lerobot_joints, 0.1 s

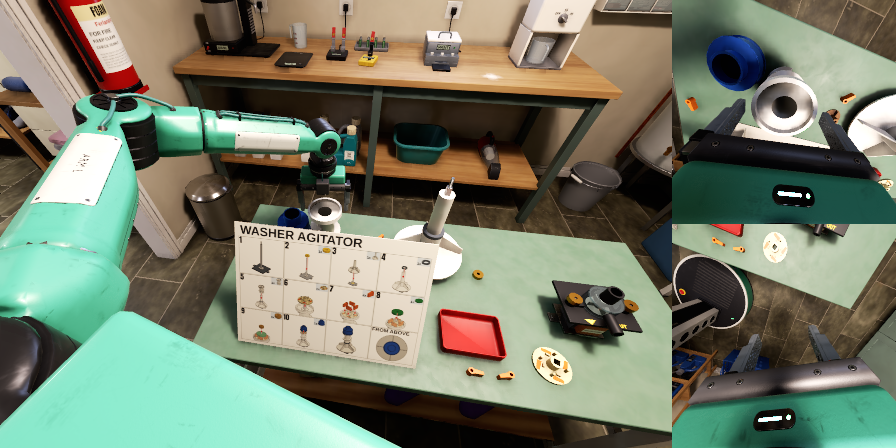R joints 60 87 -45 124 -82 103 -6, 407 -446 341, -1 1 -100, 69 -73 -1, 70. L joints 91 43 -108 85 93 -73 64, 655 292 149, -1 0 -100, 38 -92 0, 110. Torso joints 651. Base. Camera 128 31 701, 63 27 -73, 39 -92 0
{"right_j1.pos": 59.9, "right_j2.pos": 87.5, "right_j3.pos": -45.4, "right_j4.pos": 124.4, "right_j5.pos": -82.3, "right_j6.pos": 102.6, "right_j7.pos": -6.0, "right_grip.pos": 64, "left_j1.pos": 90.8, "left_j2.pos": 43.4, "left_j3.pos": -107.9, "left_j4.pos": 85.0, "left_j5.pos": 92.5, "left_j6.pos": -72.7, "left_j7.pos": 63.7, "left_grip.pos": 100, "t1.pos": 650.6, "forward.pos": 0.0, "left.pos": 0.0, "turn_left.pos": 0.0}

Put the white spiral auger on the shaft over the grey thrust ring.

{"right_j1.pos": 59.9, "right_j2.pos": 87.5, "right_j3.pos": -45.4, "right_j4.pos": 124.4, "right_j5.pos": -82.3, "right_j6.pos": 102.6, "right_j7.pos": -6.0, "right_grip.pos": 64, "left_j1.pos": 89.3, "left_j2.pos": 43.1, "left_j3.pos": -108.0, "left_j4.pos": 84.5, "left_j5.pos": 91.6, "left_j6.pos": -71.4, "left_j7.pos": 63.7, "left_grip.pos": 100, "t1.pos": 650.7, "forward.pos": 0.0, "left.pos": -0.1, "turn_left.pos": 0.0}
